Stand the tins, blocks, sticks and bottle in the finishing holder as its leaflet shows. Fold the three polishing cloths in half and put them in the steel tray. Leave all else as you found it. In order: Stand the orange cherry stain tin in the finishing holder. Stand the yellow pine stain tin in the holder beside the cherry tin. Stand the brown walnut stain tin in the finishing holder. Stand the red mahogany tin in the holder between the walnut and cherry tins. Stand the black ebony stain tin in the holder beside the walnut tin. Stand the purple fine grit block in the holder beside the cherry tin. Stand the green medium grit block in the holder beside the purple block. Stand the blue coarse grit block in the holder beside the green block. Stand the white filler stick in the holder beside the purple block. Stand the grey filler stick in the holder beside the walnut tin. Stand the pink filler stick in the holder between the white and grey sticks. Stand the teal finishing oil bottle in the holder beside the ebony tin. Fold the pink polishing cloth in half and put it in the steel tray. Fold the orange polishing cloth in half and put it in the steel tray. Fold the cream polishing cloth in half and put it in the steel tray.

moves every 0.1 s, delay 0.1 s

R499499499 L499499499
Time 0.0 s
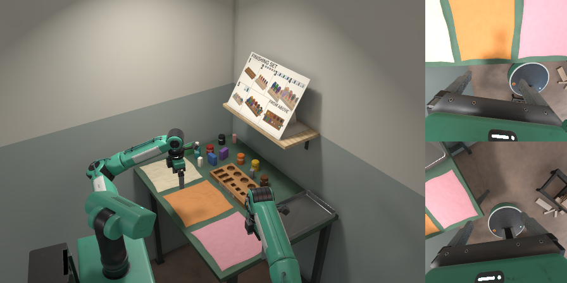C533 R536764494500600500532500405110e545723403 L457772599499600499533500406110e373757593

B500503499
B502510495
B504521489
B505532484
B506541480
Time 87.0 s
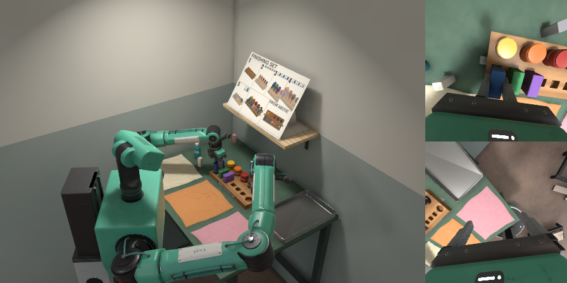C533 R544764542500600499504499400110e527724452 L504813680513599507553499415025e404771679

L499503499
L499504499
L499504499
L499504499
L499504499
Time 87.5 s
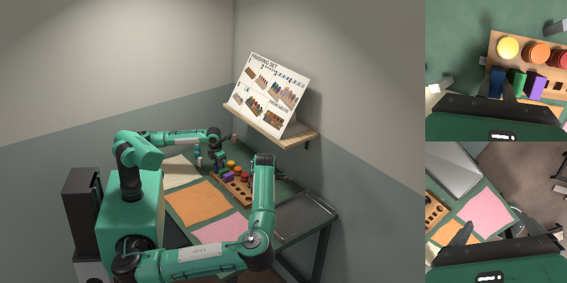C533 R544764542500600499504499400110e527724452 L504816680513599507553499415025e404772679

L499504499
L499504499e501505499
L499504499e502506499
L499503500e501505499
L499503499
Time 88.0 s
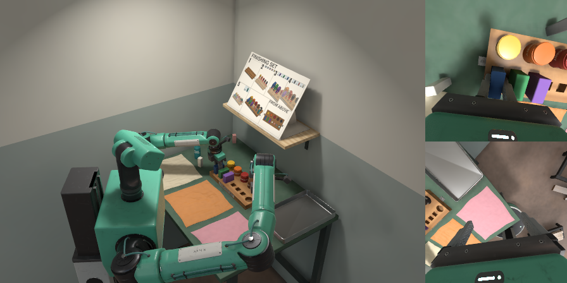C533 R544764542500600499504499400110e527723452 L504819680513599507553499415025e404773679

L499501499
L499499499
hold
hold
hold
hold
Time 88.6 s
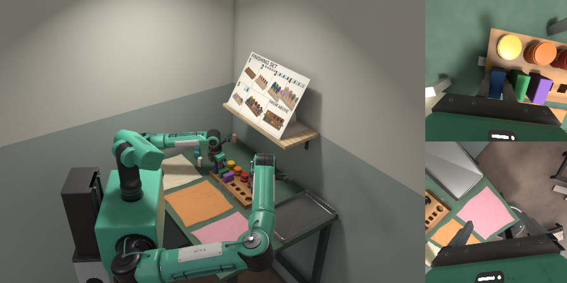C533 R544764542500600499504499400110e527723452 L504819680513599507553499415025e404774678

hold
L499499499500500500510
L499499499500500500507
hold
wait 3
L499490499
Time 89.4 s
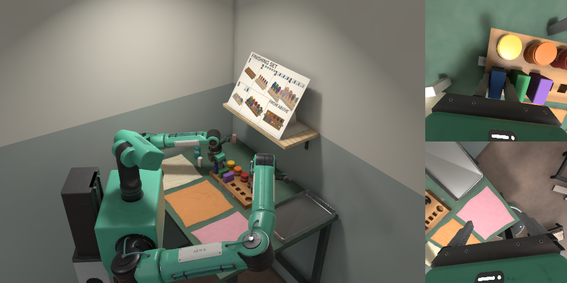C533 R544764542500600499504499400110e527723452 L504819680513599507553499415032e404774678

L499481499
L498472500
L495470502500499500503
L486479509500496500500
L477490516501493500503
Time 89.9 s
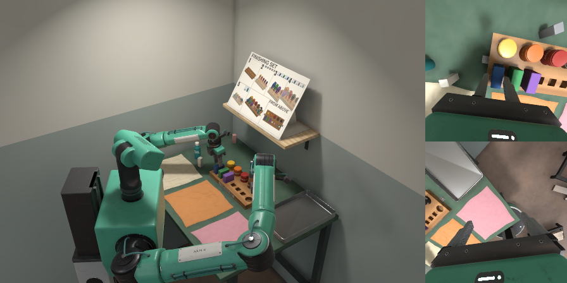C533 R544764542500600500504500400110e527723452 L503808681513599507554499416036e405774678

L471497520501491500500
L470499521501491500500e482512491
L470499522501491500500
L470499522501491500505
L469499521501490501500
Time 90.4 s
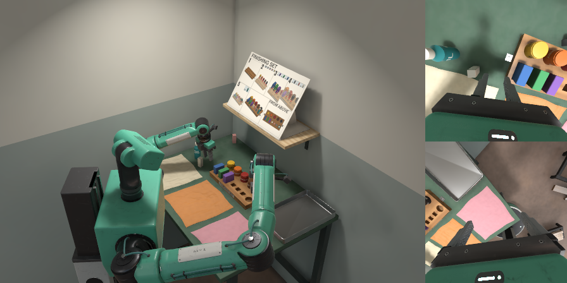C533 R544764542500600500504500400110e527723452 L486807693512599510568499427042e393784672

L471501520501491501500
L478509517500493500500
L487518513500495500500
L495524507
L500525504e494502497
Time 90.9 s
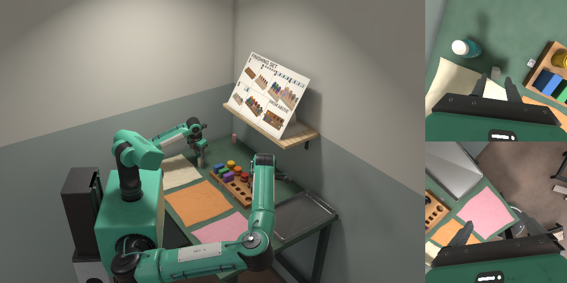C533 R544764542500600500504500400110e527723452 L477813701510599512576500435042e388789668

L501520501
L501513500
L500507500
hold
hold
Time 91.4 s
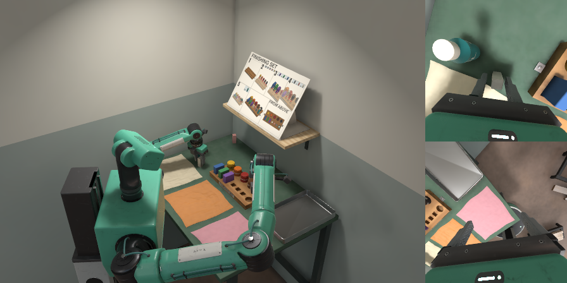C533 R544764542500600499504499400110e527723452 L477821702510599512576500435042e386790667

hold
L500498498500500500496
L501498497
hold
L500499499500500500496
hold
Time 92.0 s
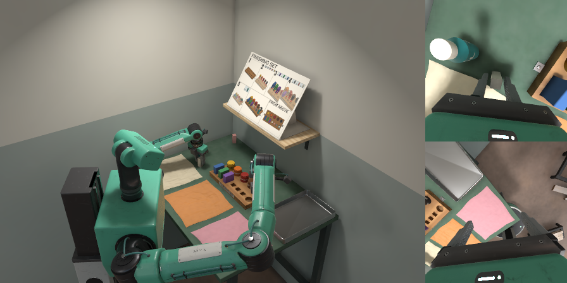C533 R544764542500600499504499400110e527723452 L478821702510599512576500435034e387790667

L499498499500500500496
L499498499
L499499499501500500496
hold
L499499499500500499496
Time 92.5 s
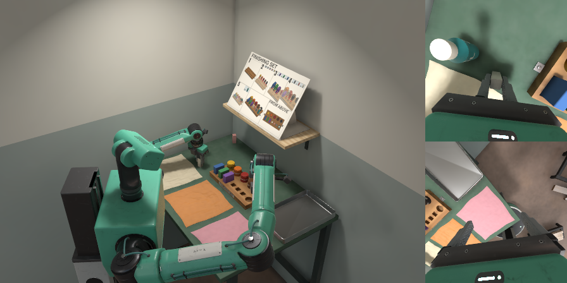C533 R544764542500600499504499400110e527723452 L478821702510599512576501435026e387790667

hold
L499498499500500500496
hold
hold
hold
L500489499
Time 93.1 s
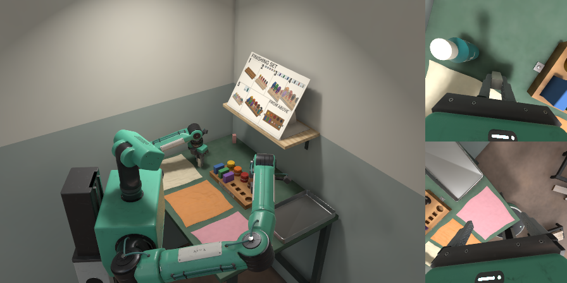C533 R544764542500600499504499400110e527723452 L478821702510599512576500435022e386790667

L500478498
L501467498
L501461497
L505464492500501500500e511487510
L510472486500502500500
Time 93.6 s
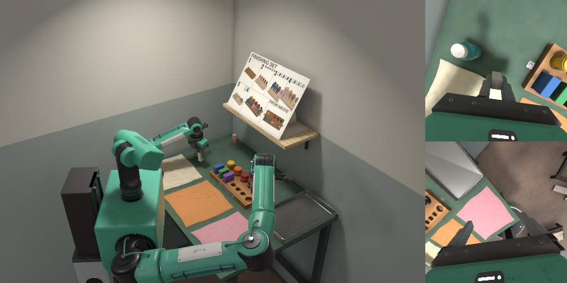C533 R544764542500600499504499400110e527723452 L478809701510599512576500435022e389788669

L517484477500504500500
L524493471500505500500
L527498467500505500500
L527498466500505499500
L526499467499506499500
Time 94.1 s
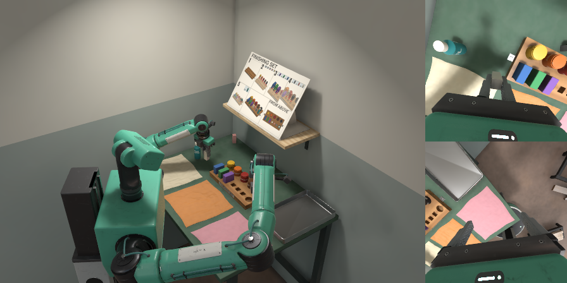C533 R544764542500600499504499400110e527723452 L489802690510599512571501430022e397781675

L526499467499506500500e520478511
L527498467499506500500
L527498466500506499500
L527499466500505499500
L527499466500505499500
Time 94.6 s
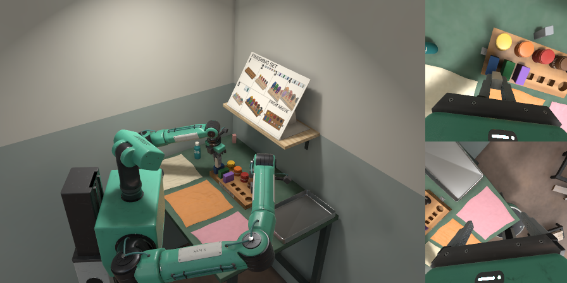C533 R544764542500600499504499400110e527723452 L504802672512599510563500423022e408771680

L527498467499506500500
L526498467499506500500
L525501469499505499500
L522506472500505499500
L513516482
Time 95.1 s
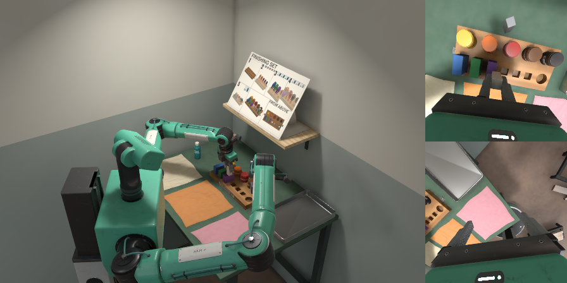C533 R544764542500600499504499400110e527723452 L518802655513599509556500417022e424753683

L504524493
L500523499
L499516499
L499507499
hold
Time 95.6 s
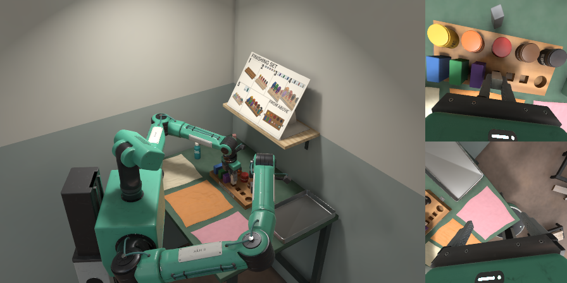C533 R544764542500600499504499400110e527723452 L522813651513599508554500416022e430748683

L499499499
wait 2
L499499499
L499500499
L498501499
L498501499
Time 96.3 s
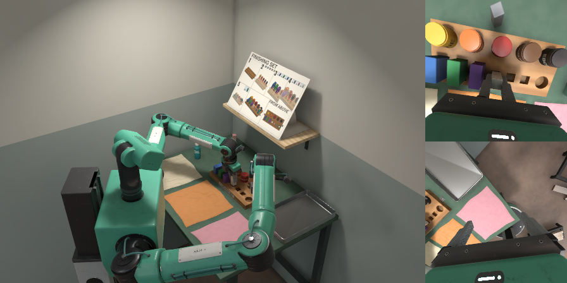C533 R544764542500600499504499400110e527723452 L522814651513599508554500416022e430748683

L499502499
L499503500
L499504500
L499504499
L500504499
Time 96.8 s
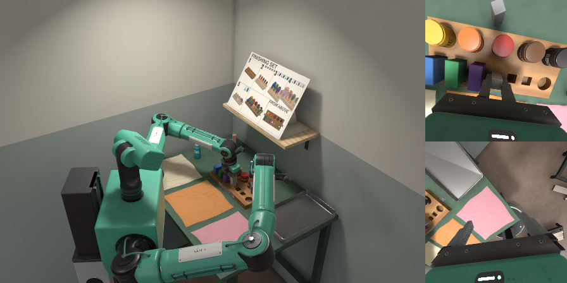C533 R544764542500600499504499400110e527723452 L522816651513599508554500416022e430749683

L499504499
L499504499
L499504499
L499504499
L498503499
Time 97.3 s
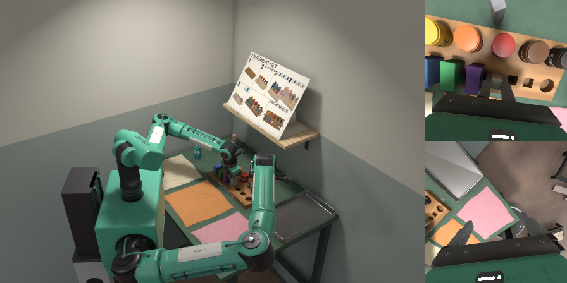C533 R544764542500600499504499400110e527723452 L522819651513599508554500416022e430748683

hold
hold
L499499499
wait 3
L499499499500500500510
L499499499500500500507
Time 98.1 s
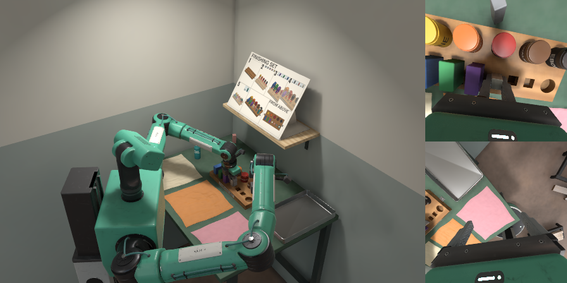C533 R544764542500600499504499400110e527723452 L522819651513599508554500416022e430748683

hold
hold
hold
hold
L499491499
L499483499
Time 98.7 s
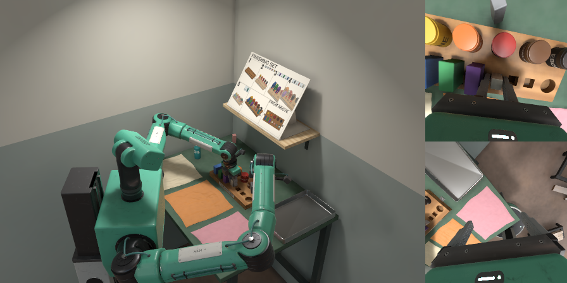C533 R544764542500600499504499400110e527723452 L522819651513599508554500416029e430748683

L499475500
L501472501500500500503
L507479504502496498500
L513489509504491497500
L516496512505488496500
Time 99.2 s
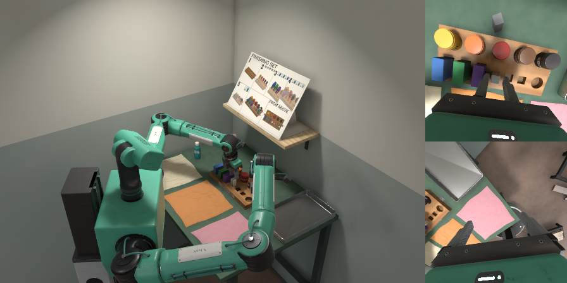C533 R544764542500600499504499400110e527723452 L525808653515598512559501419032e431746683

L517498513505487496504
L517499513505488495500
L518499513505488495500
L517499513505487495500
L517499513505487495504
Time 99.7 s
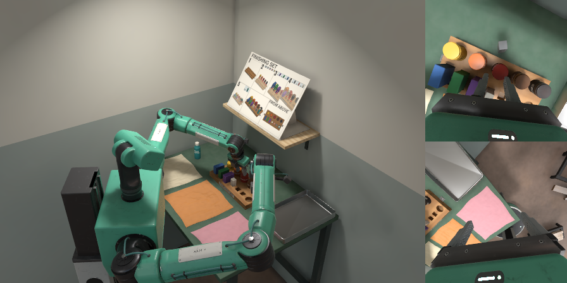C533 R544764542500600499504499400110e527723452 L534808660518596523574502433036e437740682

L517499513505488496500e520489495
L517498513506488496500
L517499513506488495500
L516501512505488495500e522486492
L512509512503492497500e520486492
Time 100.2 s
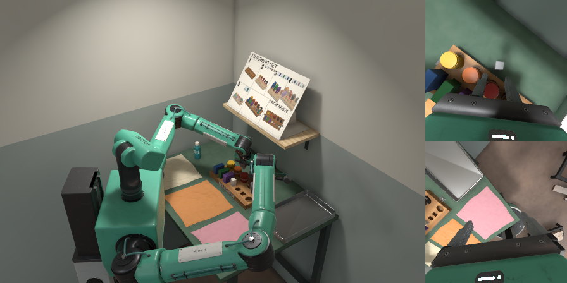C533 R544764542500600499504499400110e527723452 L544809668519591538589501454040e450733678

L509518513502496498503e518491493
L506523512e516494494
L504523510e515495494
L503517507e513497495
L502511504
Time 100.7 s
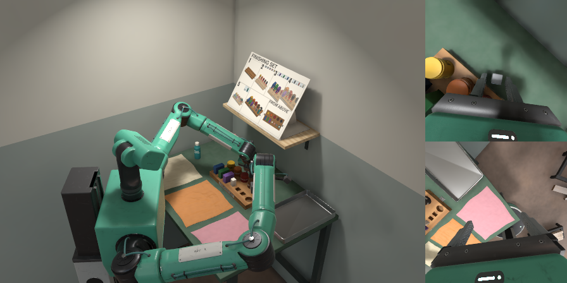C533 R544764542500600499504499400110e527723452 L548820674518590540591500458043e457729676

L500504502
L499500500
hold
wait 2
L500497499500500500496
hold
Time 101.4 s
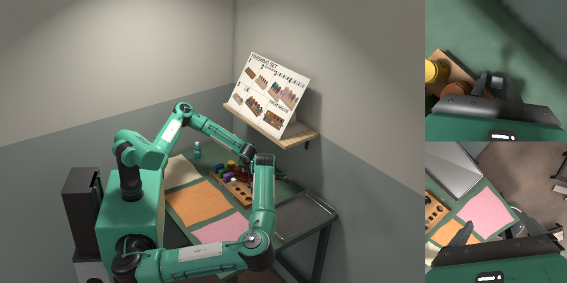C533 R544764542500600499504499400110e527723452 L548822675519590540590500457043e457730676

L500497499500500500496
hold
L499498499500500500496
hold
L499498499500500500496
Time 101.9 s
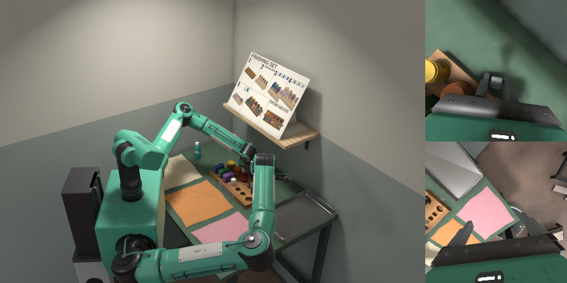C533 R544764542500600499504499400110e527723452 L548821675518590540590500457031e458729675

hold
L499498499500500500496
hold
L499499499500500500496
hold
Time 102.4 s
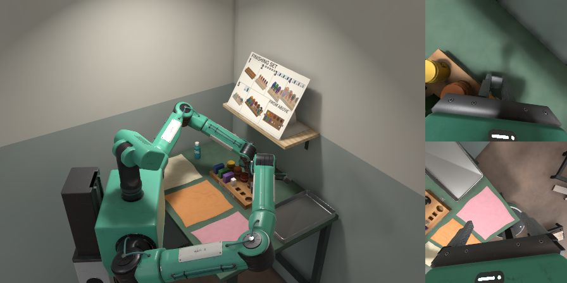C533 R544764542500600499504499400110e527723452 L548821675518590540590500457022e458729675

L499499499500500500496
R499499499
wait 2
L499491499
L498482498
L498473497
L498468496
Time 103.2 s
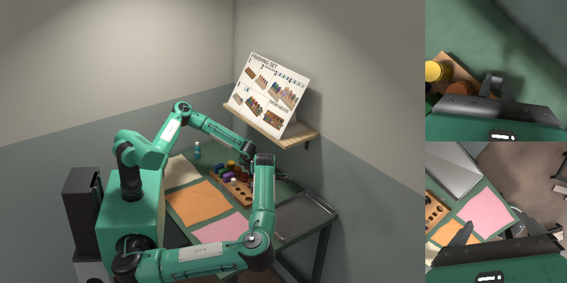C533 R544764542500600499504499400110e527723452 L548816675518590539590500457022e456729676

L498466495
L496468492501500500500
L493478484501505500500
L491488475500510500500
L489495470500513500500
